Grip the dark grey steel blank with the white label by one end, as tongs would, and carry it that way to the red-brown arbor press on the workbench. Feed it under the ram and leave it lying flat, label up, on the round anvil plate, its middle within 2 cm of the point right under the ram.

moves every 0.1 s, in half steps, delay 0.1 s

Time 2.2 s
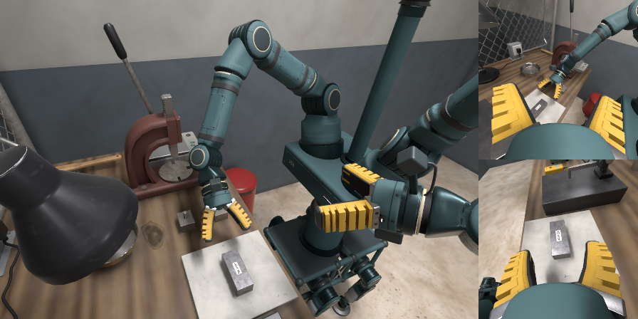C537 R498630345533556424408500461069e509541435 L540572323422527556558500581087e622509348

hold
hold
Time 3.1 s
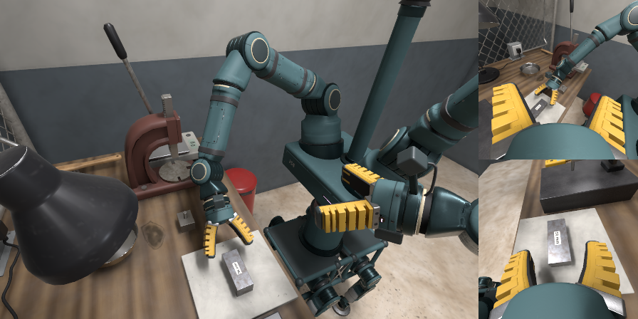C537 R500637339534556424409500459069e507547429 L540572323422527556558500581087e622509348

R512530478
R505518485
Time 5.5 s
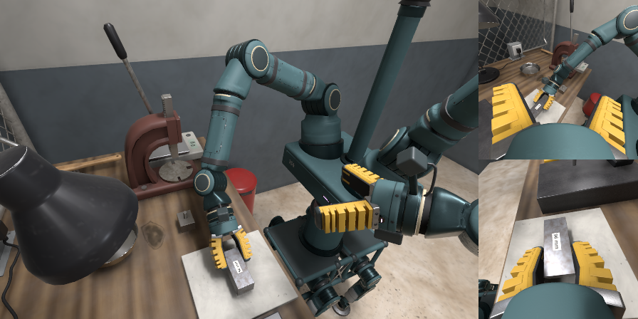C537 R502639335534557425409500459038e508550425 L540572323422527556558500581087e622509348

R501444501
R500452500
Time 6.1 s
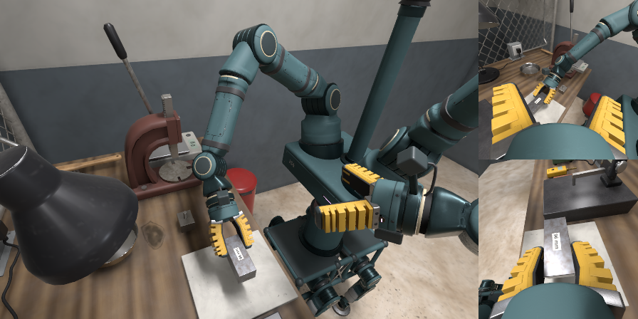C537 R502628335534557425409500459038e512542427 L540572323422527556558500581087e622509348

R497494514496504498500e500494508
R493494531496508498500e496488522
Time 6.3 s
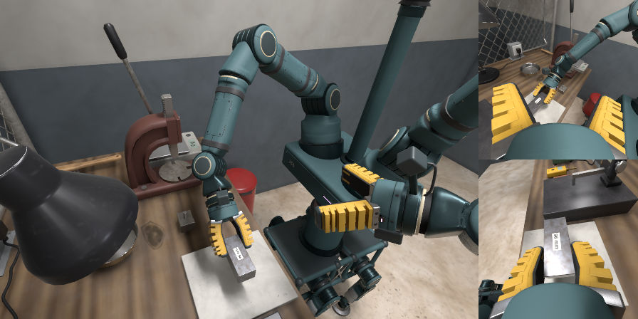C537 R502628335534556424409500459038e512542427 L540572323422527556558500581087e622509348

R488496552499516499500e488482546
R484496569500520500500
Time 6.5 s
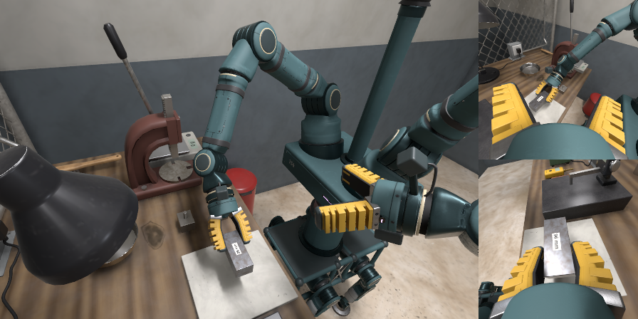C537 R501628339531555423407500463038e512541430 L540572323422527556558500581087e622509348

R480496587499524499500
R478496600499530499500
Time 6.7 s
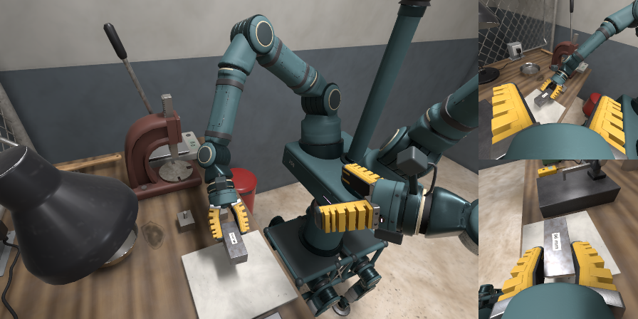C537 R499628347524556421404500471038e510538436 L540572323422527556558500581087e622509348

R476496609499532499500
R477496611499532499500
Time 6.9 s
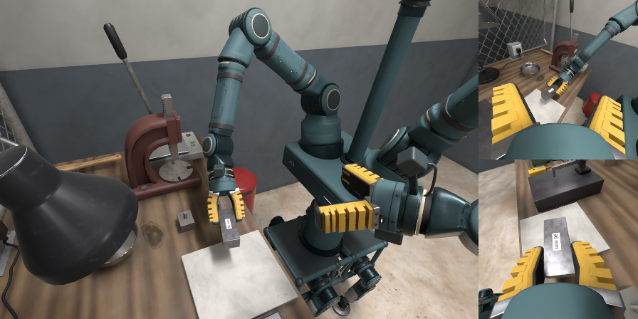C537 R496627358514556418401500483038e509536446 L540572323422527556558500581087e622509348

R476498607499532499500
R476498604500532500500
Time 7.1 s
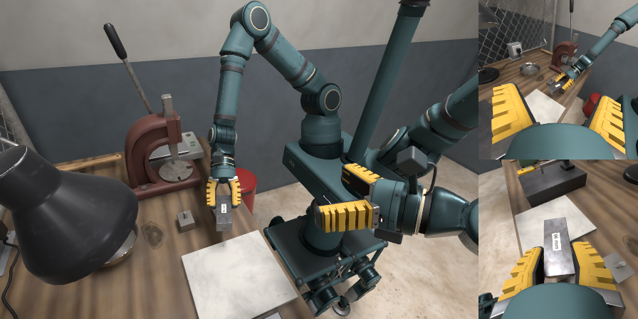C537 R494627371504556417400501496038e509533456 L540572323422527556558500581087e622509348

R476498604499532501500
R476496607499532501500
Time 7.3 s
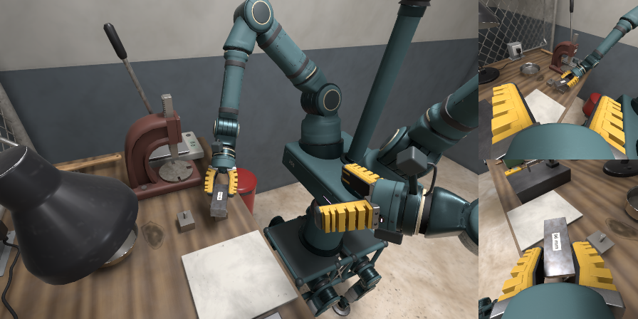C537 R491627382494556417400500508038e511529462 L540572323422527556558500581087e622509348

R476496607497532500500
R475496605497532500500
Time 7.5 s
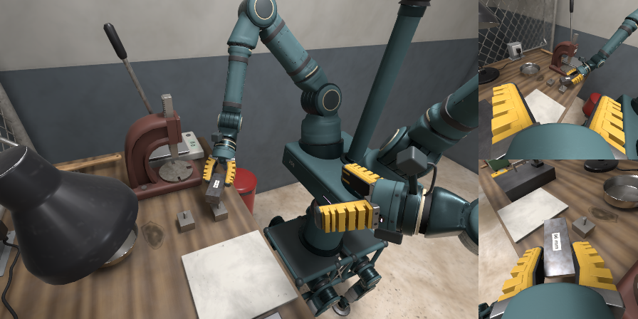C537 R489627394484556419402500520038e514526468 L540572323422527556558500581087e622509348

R473498606499532499500
R475496605500532500500
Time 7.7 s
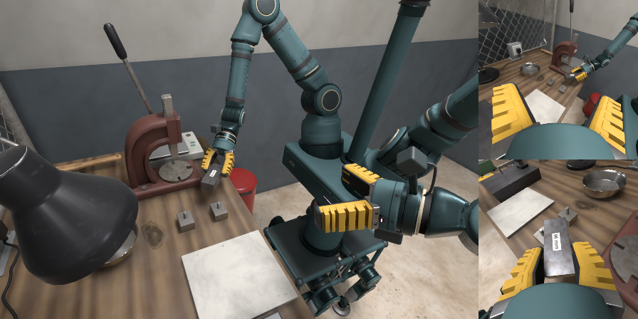C537 R486628405474556421405500532038e517524473 L540572323422527556558500581087e622509348

R473498604499534501500
R472498599499534501500
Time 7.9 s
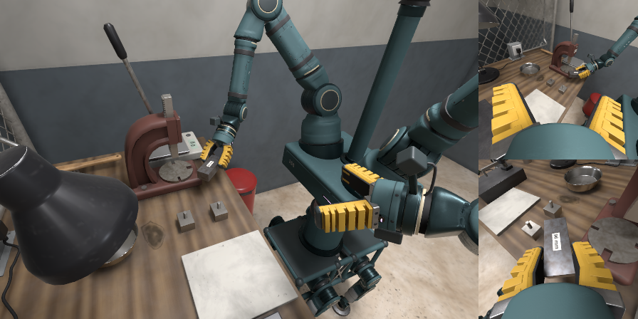C537 R484628417464556425410500543038e520522478 L540572323422527556558500581087e622509348

R468500586499534501500
R468504568499532501500
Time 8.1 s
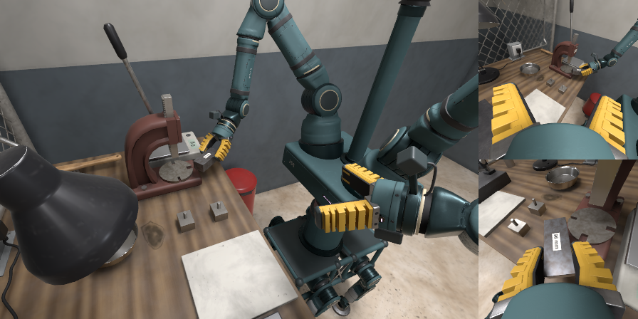C537 R480628427455556431416500555038e522521482 L540572323422527556558500581087e622509348

R469506543499530501500
R469506520499526499500
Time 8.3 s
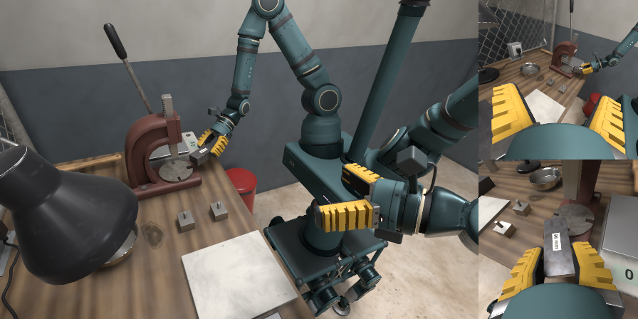C537 R477629434447556436423500564038e523521484 L540572323422527556558500581087e622509348

R473506503500520500500
R481504491499514501500
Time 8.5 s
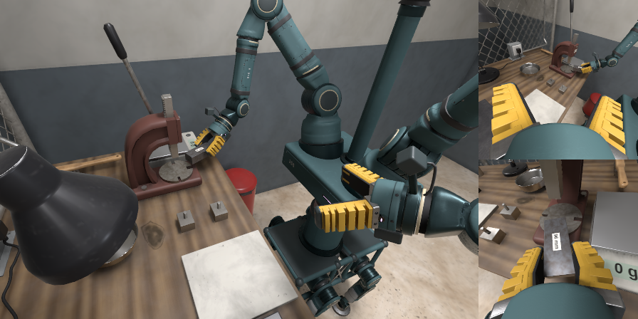C537 R474630436442556442430501571038e522522483 L540572323422527556558500581087e622509348

hold
R499498496
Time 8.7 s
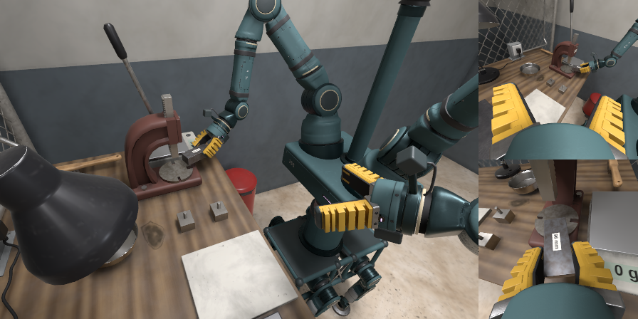C537 R472631435439556444433501574038e520523481 L539572323422527556558500581087e622509348

hold
hold
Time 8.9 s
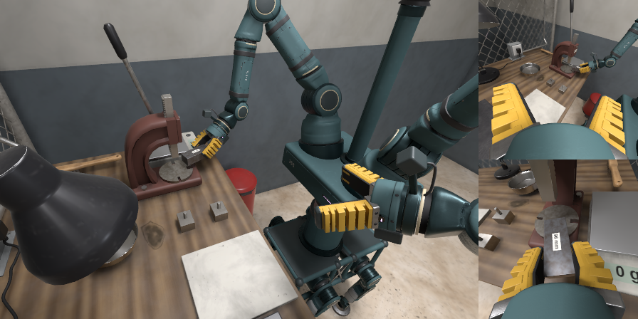C537 R472631434439556444433501574038e520523481 L540572323422527556558500581087e622509348

R500494500500500503500
hold
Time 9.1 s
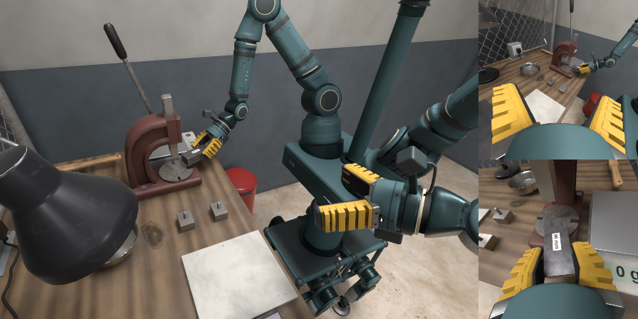C537 R472631434439556444433501574038e519523481 L540572323422527556558500581087e622509348

R495496494
R481498482
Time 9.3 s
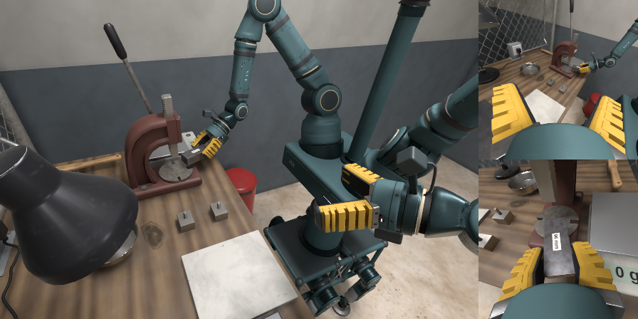C537 R471631434438556445433500574038e520523481 L540572323422527556558500581087e622509348

R469496469499500501500
R463496463
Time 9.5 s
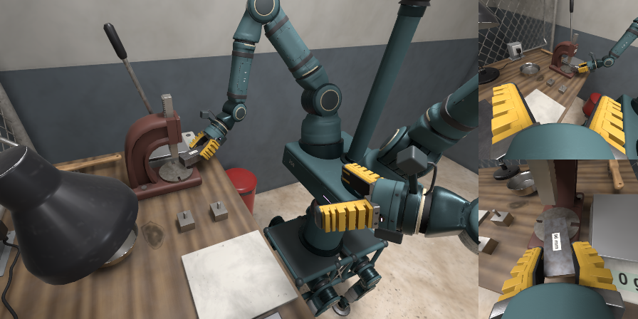C537 R469631432438556445433500574038e519524479 L540572323422527556558500581087e622509348

R462496462
R462496464
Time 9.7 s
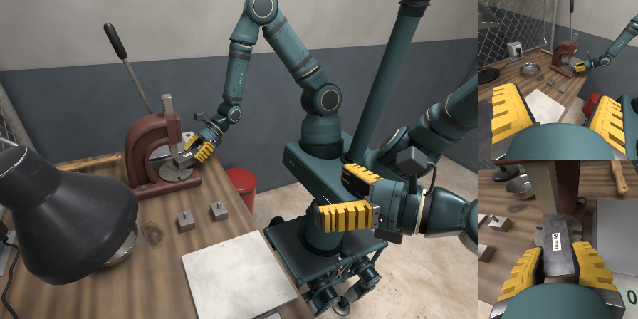C537 R464631428439556444433500574038e517525477 L540572323422527556558500581087e622509348

R466500469
R475506476
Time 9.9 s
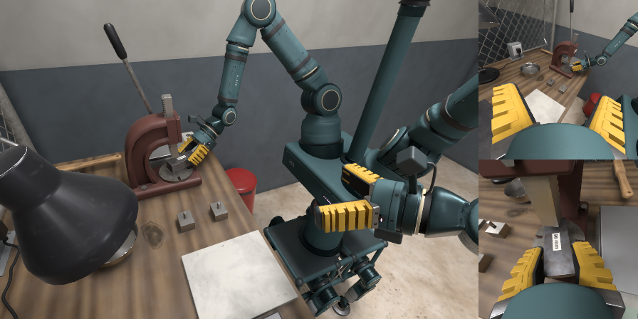C537 R460631424439556444433500574038e515526474 L540572323422527556558500581087e622509348

R485510487
R495510494
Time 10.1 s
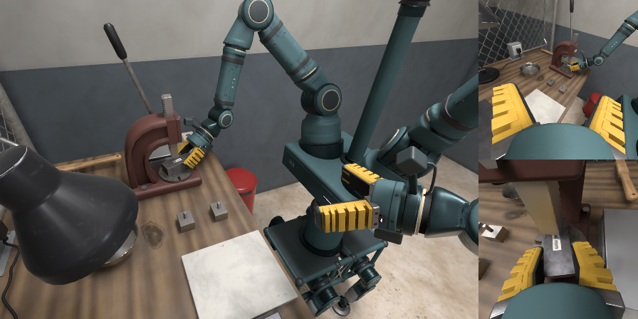C537 R457633421439556445433500574038e513528472 L540572323422527556558500581087e622509348

R500508500
hold
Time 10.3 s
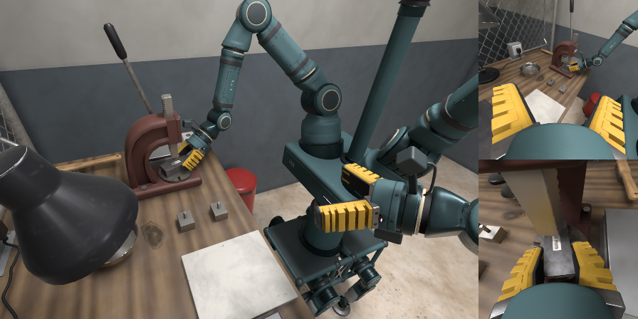C537 R457634421438556444433500574038e512529471 L540572323422527556558500581087e622509348

hold
hold
R501506501501500499533
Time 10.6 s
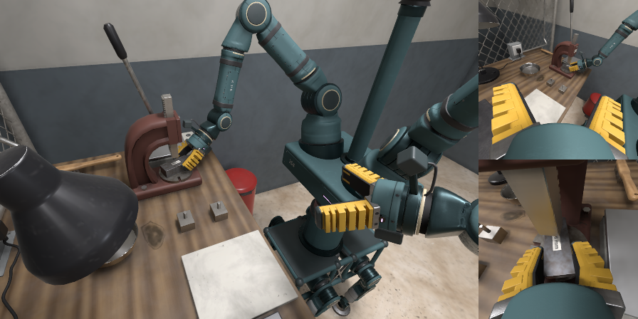C537 R457634421438555444433500574038e511529471 L540572323422527556558500581087e622509348

hold
hold
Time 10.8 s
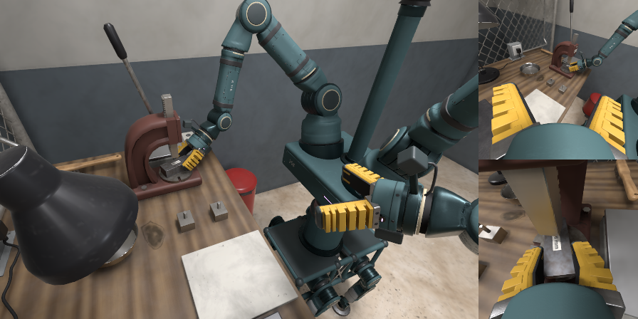C537 R457634421438555444433500574038e511529471 L540572323422527556558500581087e622509348

hold
hold
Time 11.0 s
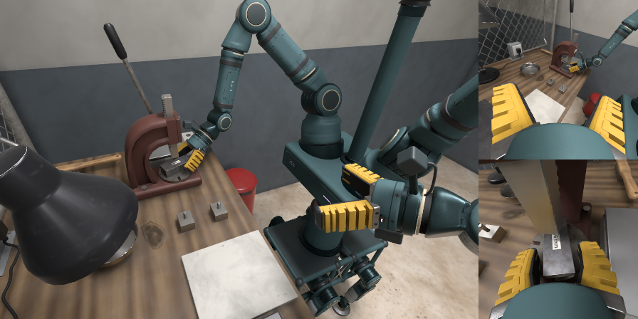C537 R457635421438556445433500574066e511530471 L540572323422527556558500581087e622509348

hold
hold
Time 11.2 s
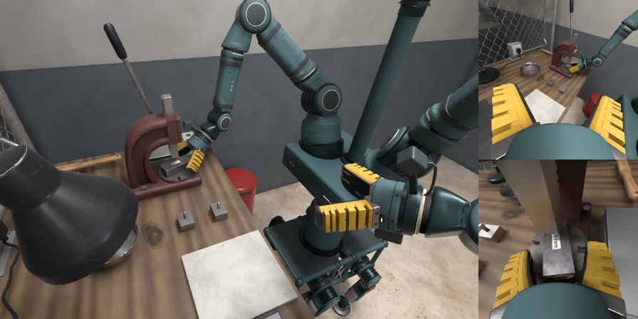C537 R457635421438556445433500574069e511530471 L540572323422527556558500581087e622509348

hold
R519492515
R540484534
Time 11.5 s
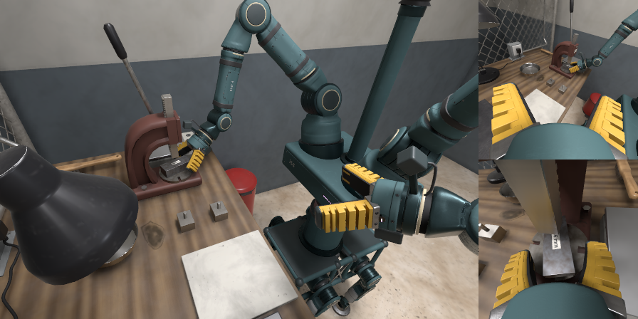C537 R457635421438556445433500574069e511530470 L540572323422527556558500581087e622509348

R553472549
R561464558
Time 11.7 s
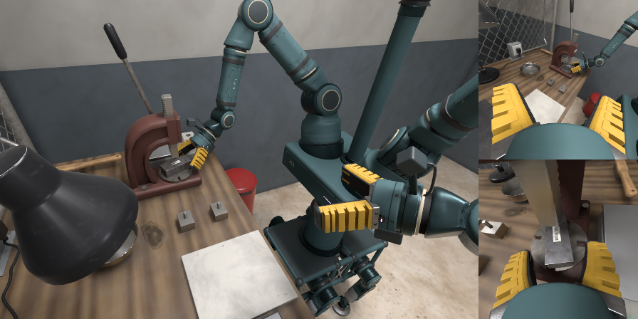C537 R461633424438556445433500574069e514527473 L540572323422527556558500581087e622509348

R560456556
R555452550
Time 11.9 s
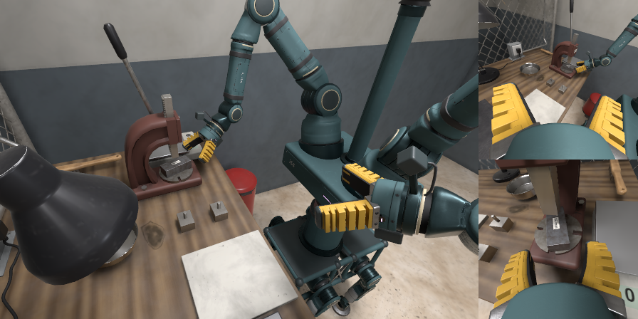C537 R468629431438556445433500574069e519523478 L540572323422527556558500581087e622509348

R545458543
R533470530
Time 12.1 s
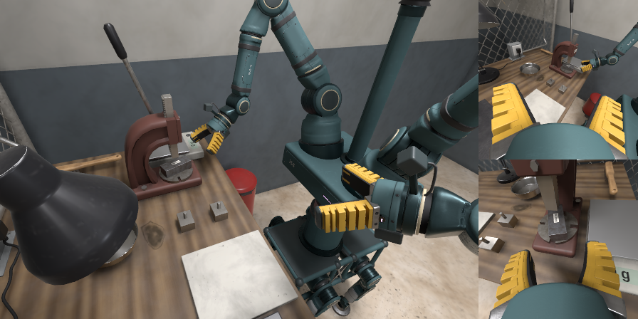C537 R474624436438556445433500575069e527518483 L540572323422527556558500581087e622509348

R515484513
hold
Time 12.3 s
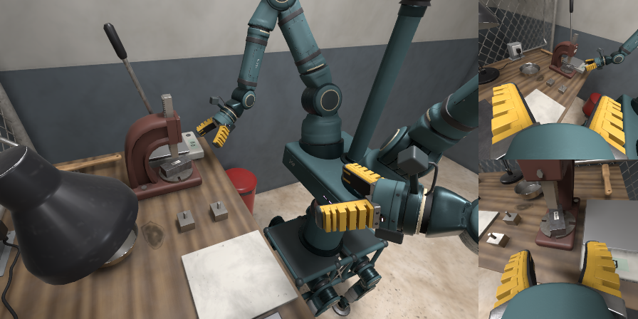C537 R478620440438556445433500574069e533515487 L540572324422527556558500581087e622509348

hold
hold
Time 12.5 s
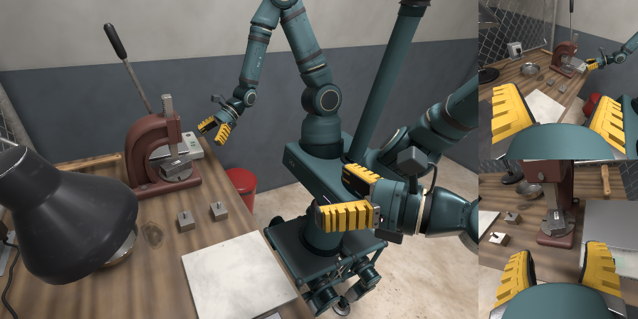C537 R478620440438556445433500574069e534514487 L540572323422527556558500581087e622509348

R500500500
hold
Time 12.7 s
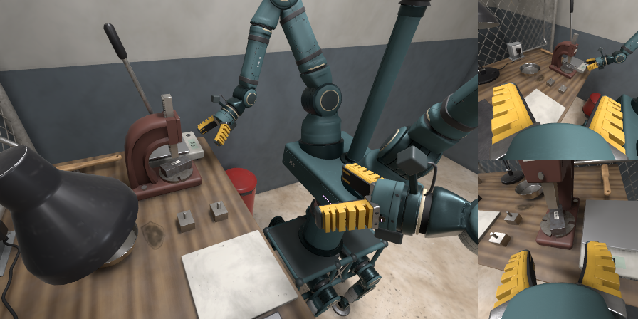C537 R478620440438556445433500574069e534515487 L540572323422527556558500581087e622509348

hold
hold
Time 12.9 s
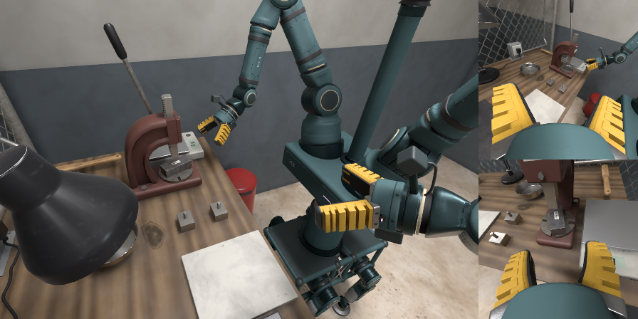C537 R478620440438556445433500574069e534515487 L540572323422527556558500581087e622509348

hold
hold
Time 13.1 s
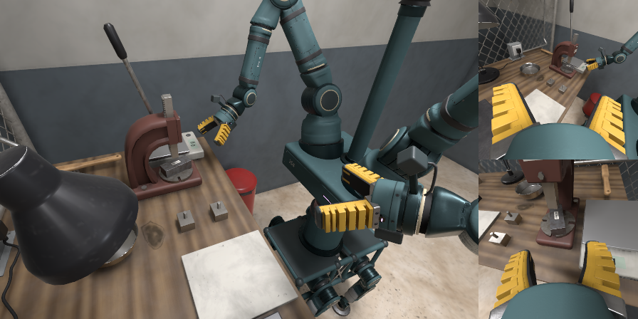C537 R478620440438556445433500574069e534515487 L540572323422527556558500581087e622509348

done
